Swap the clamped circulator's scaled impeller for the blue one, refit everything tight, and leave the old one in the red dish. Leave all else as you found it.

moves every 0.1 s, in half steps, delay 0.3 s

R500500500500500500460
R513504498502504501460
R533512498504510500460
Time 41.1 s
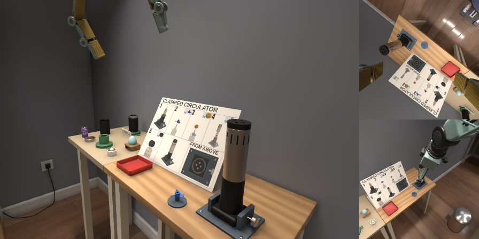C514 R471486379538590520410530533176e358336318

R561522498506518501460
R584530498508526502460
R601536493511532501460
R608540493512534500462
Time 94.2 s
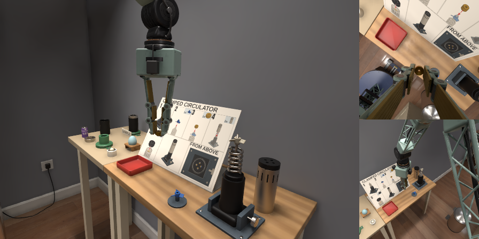C514 R485548410500600498595500468024e427370370

R501610498502548497500
R500594500502542497500
R501566498502528497500
R501544498501516498500
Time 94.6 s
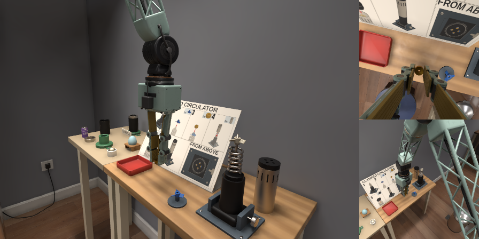C514 R485574410499600499575500434024e441385379

R501526498
R502520501500502500520
R500510500
R500504500
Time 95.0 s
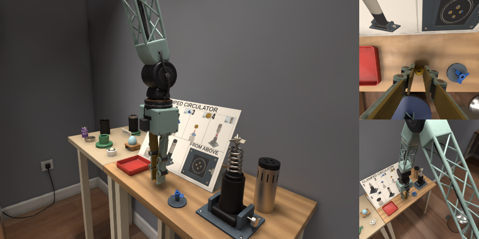C514 R485589410500600500559500419024e448395385

hold
hold
hold
hold
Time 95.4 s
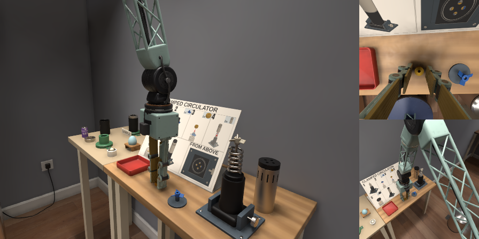C514 R485592410500600500558500418044e450397386

hold
R500478500501500498510
R501452498502498497500
R503418495506496490500
R507400492508494482500
R508386493512492475500
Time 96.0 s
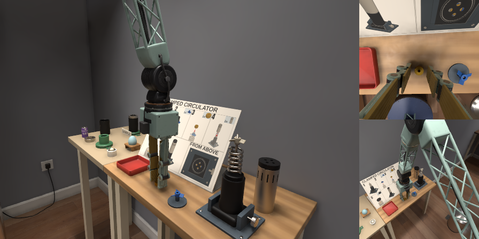C514 R485589410501600500558500418044e449396385

R508384493515492474500
R509382492516494477500
R510382490516494477500
R514384487516494477500
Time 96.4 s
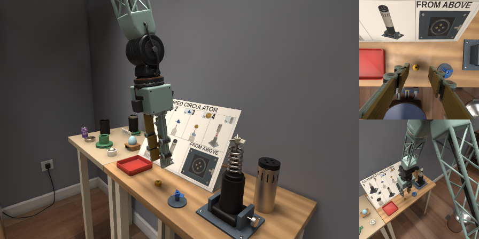C514 R486568409515599508562497421054e436379376

R523388481517494475500
R538400462518494476500
R554418446519496479500
R570444430518498485500
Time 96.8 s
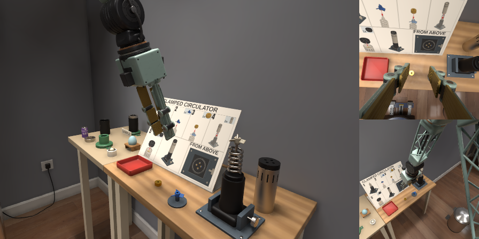C514 R489543406531593521565495424054e419362361

R578468420516498488500
R584488414512498491500
R586496411510500494500
R584498410509500496500
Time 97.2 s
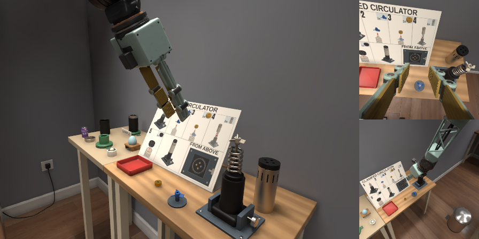C514 R500528394542584533566496425054e412353344

R585500412506498497500
R584506426504496498500
R581510443502498497500
R565516470500500496500
